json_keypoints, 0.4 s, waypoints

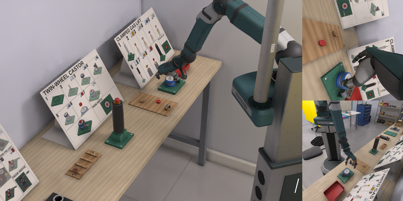R 596 329 86, 39 -20 -90, 46 89 0, 45, tips 15 6 124, 15 88 125, 7 43 71. Base. Camera -1291 923 1374, 78 -21 -59, -27 -96 -1
{"arm": {"points": [549.2, 352.8, 193.8, 580.9, 300.1, 85.8, 611.1, 357.7, 86.1], "thumb": [14.9, 5.6, 124.4], "index": [15.0, 88.2, 125.5], "middle": [6.6, 43.2, 70.9]}, "base": [0.0, 0.0, 0.000]}

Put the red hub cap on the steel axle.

{"arm": {"points": [467.5, 414.9, 184.0, 501.3, 367.5, 74.1, 523.8, 429.2, 74.0], "index": [15.1, 89.1, 125.4], "middle": [6.6, 43.2, 73.9]}}
